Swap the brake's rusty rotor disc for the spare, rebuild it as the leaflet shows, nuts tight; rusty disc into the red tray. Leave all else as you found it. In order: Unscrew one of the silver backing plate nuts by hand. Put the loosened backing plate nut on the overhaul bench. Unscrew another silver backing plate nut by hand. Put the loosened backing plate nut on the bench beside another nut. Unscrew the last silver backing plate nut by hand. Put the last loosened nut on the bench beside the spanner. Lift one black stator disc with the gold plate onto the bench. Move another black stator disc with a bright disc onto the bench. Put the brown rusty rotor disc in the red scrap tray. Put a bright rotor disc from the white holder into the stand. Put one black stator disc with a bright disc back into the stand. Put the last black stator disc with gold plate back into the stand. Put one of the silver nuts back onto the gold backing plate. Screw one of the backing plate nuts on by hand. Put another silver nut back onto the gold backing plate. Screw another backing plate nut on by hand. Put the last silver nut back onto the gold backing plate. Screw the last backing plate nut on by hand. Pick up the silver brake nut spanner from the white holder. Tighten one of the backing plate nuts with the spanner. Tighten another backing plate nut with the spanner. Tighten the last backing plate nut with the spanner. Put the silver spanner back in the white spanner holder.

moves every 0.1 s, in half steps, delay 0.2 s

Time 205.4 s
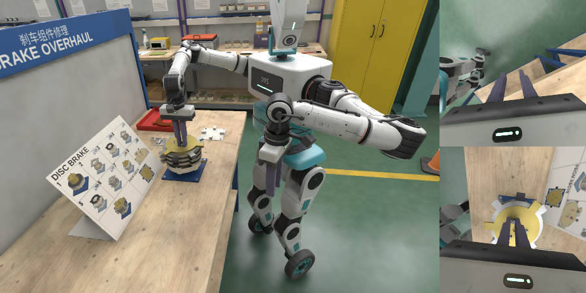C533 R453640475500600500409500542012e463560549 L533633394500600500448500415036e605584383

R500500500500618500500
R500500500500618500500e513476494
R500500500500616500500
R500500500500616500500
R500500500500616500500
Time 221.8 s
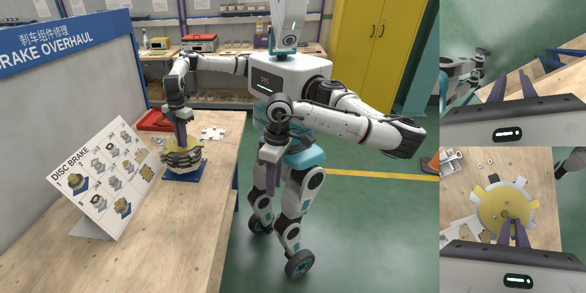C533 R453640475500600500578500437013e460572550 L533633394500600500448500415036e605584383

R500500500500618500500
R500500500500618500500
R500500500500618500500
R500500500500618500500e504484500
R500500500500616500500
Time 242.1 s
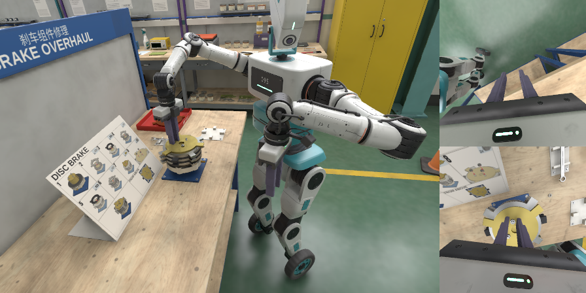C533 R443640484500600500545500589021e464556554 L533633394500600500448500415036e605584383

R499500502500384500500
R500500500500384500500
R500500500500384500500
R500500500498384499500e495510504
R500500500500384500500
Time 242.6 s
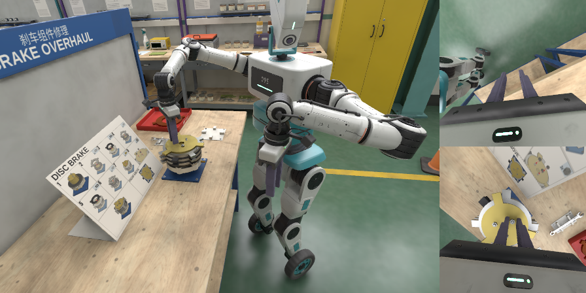C533 R443640484500600501441499581021e462561555 L533632394500600500448500415036e605584383

R500500500500384500500
R500500500500384500500
R500500500500384500500
R500500500500384500500
R500502500500384500500
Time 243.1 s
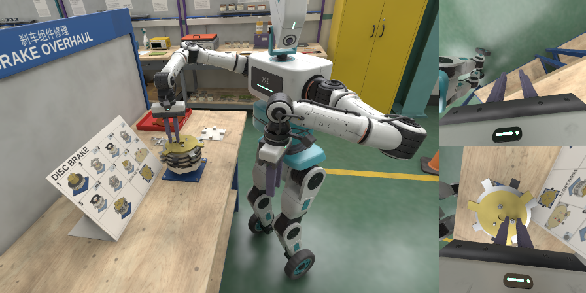C533 R443640484499600500403499475021e460565557 L533633394500600500448500415036e605584383

R500500500500384500500e497508501
R500500500500384500500
R500500500500384500500
R500500500500384500500
R500500500500384500500
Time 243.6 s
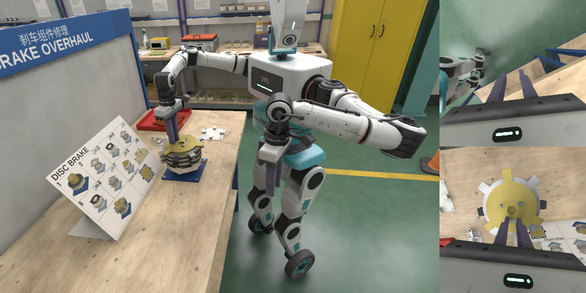C533 R443640484500600499467499406021e459568558 L533632394500600500448500415036e605584383

R500500500500384500500e499506497
R500500500502392501480
R500500500502432501500
R500500500500474500500
hold
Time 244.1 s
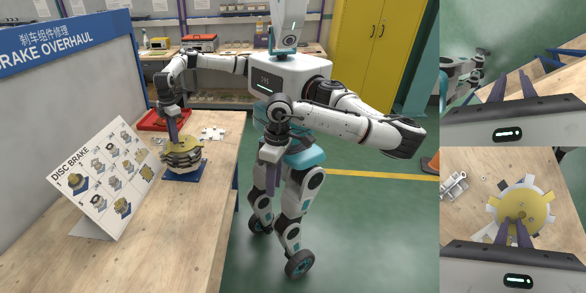C533 R443640484500600500567500425021e459571557 L533633394500600500448500415036e605584383

hold
hold
R499500502500510500500
R499500502500550500500
R499500502500592500500
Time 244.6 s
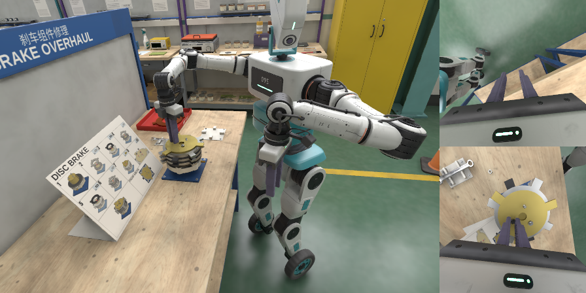C533 R444640484500600500575499434013e459571557 L533632394500600500448500415036e605584383

R499502502500612500500e502486497
R499502502500616500500
R499502502500618500500
R499502502501618498500
R499500502501616498500
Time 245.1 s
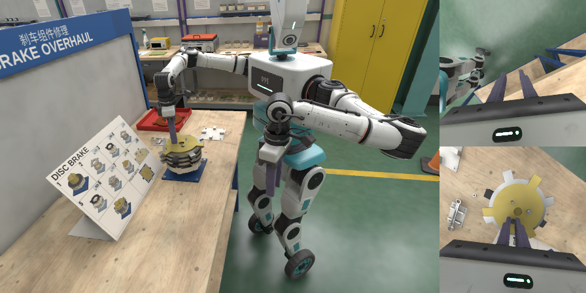C533 R444640484500600499506499400012e459569558 L533632394500600500448500415036e605584383

R499500502502616501500e505484496
R499500502502616501500
R499500502500616500500
R499500502500616500500e505484496
R499500502500618500500
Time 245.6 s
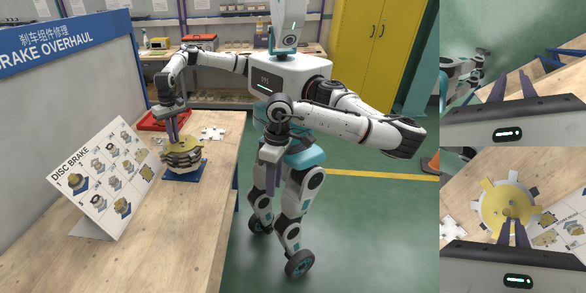C533 R444640484500600500414500449013e460566557 L533633394500600500448500415036e605584383

R499500502502618501500
R499500502502616501500e507482492
R499500502500616500500
R499500502500616500500
R499500502500616500500e508480491
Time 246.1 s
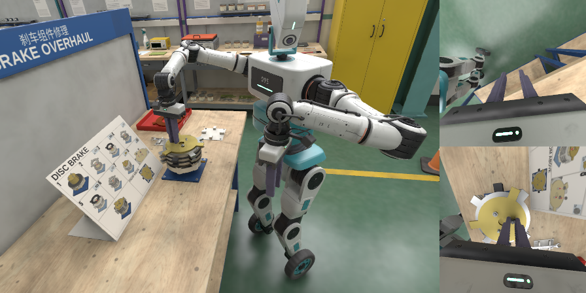C533 R444640484500600500415500553012e461562556 L533632394500600500448500415036e605584383

R499500502502616501500
R499500502502616501500
R499502502500616500500
R499502502500616500500
R499502502501616498500e512476486
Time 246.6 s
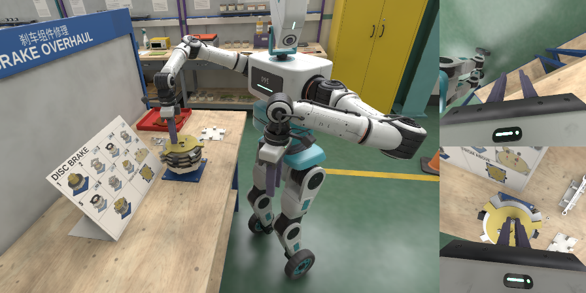C533 R444640484500600500518500598012e464557555 L533633394500600500448500415036e605584383

R499500502503618499500
R499500502502610501510
R499500502502568501508
hold
hold
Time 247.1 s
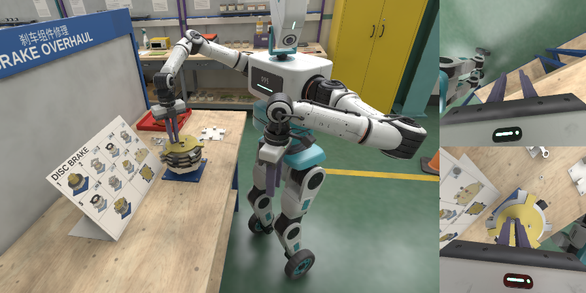C533 R444640484500600500591500541013e466552552 L533633394500600500448500415036e605584383

R501500498500492500500
R501500498500452500500
R500500500500408500500
R500500500500388500500
R500502500500384500500
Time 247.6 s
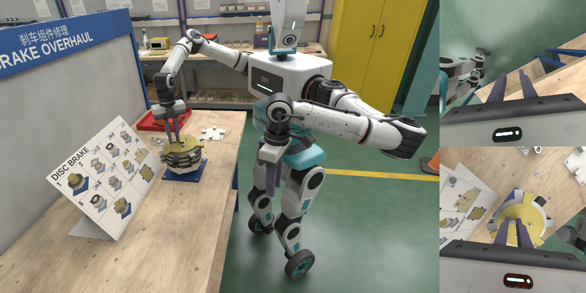C533 R444640484500600500585500553021e465553553 L533633394500600500448500415036e605584383

R500500500500382500500
R500500500500384500500
R500500500498384499500
R500500500500384500500e494514506
R500500500500384500500
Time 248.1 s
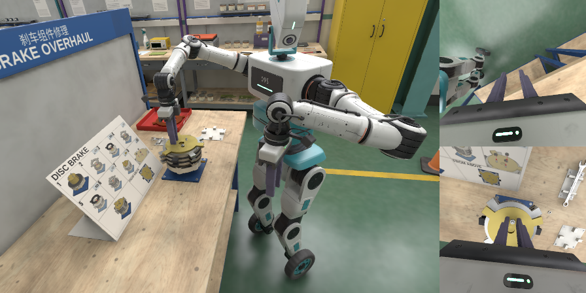C533 R443640484500600501503499600021e463558555 L533632394500600500448500415036e605584383

R500500500500384500500
R498500499500384500500
R500502500500384500500e495512504
R500500500500384500500
R501500498500384500500
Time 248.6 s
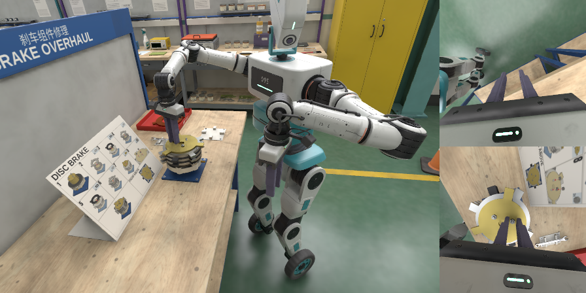C533 R443640484500600500413499549021e461563556 L533632394500600500448500415036e605584383

R500500500500384500500
R500500500500384500500
R500500500500384500500e497510501
R500500500501384498500
R500500500501384498500
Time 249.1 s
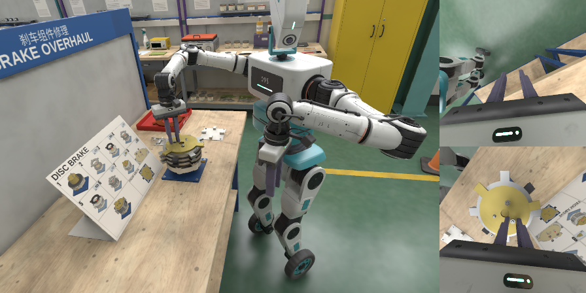C533 R443640484499600500416499445021e460567557 L533632394500600500448500415036e605584383

R500502500500382500500
R500500500500382500500e499506502
R500500500500384500500
R500500500500384500500
R500500500500392500480
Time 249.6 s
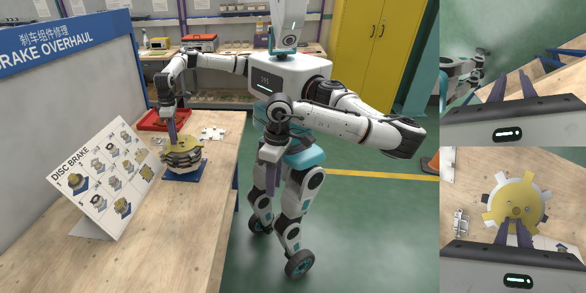C533 R443640484500600500510500401021e459570557 L533632394500600500448500415036e605584383

R500500500500432500500
R500500500500476500500
R500500500
hold
hold
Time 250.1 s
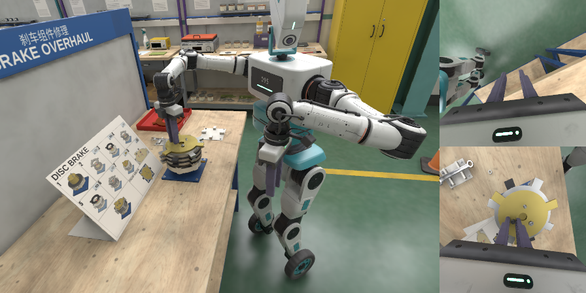C533 R444640484501600500575499433013e459572557 L533632394500600500448500415036e605584383

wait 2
R499500502500548500500
R499500502500596500500e503484499
R499500502502616501500
R499500502502618501500
R499500502500618500500
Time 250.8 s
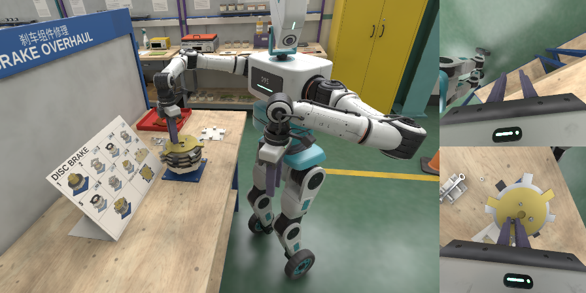C533 R444640484501600499547499412013e459571558 L533632394500600500448500415036e605584383

R499500502500616500500
R499500502500616500500
R499500502500618500500e504484498
R499500502500618500500
R499500502500618500500
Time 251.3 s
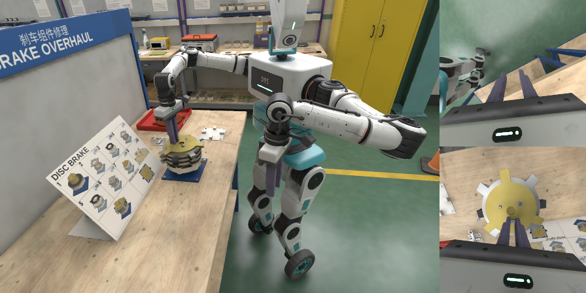C533 R444640484500600499444499417013e459568557 L533633394500600500448500415036e605584383

R499500502500618500500
R499500502500618500500e506482494
R499500502501616498500
R499500502501616498500
R499500502502618501500
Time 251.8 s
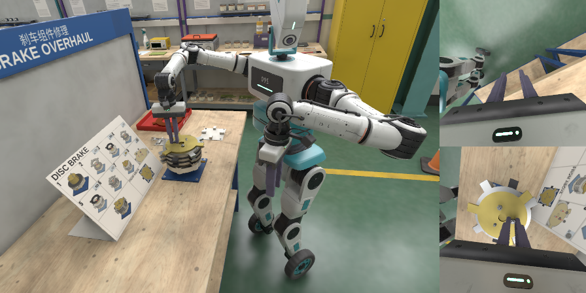C533 R444640484500600499401500512013e461564557 L533633394500600500448500415036e605584383

R499500502502616501500e509476492
R499500502502616501500
R499500502502616501500
R499500502500616500500
R499500502500616500500
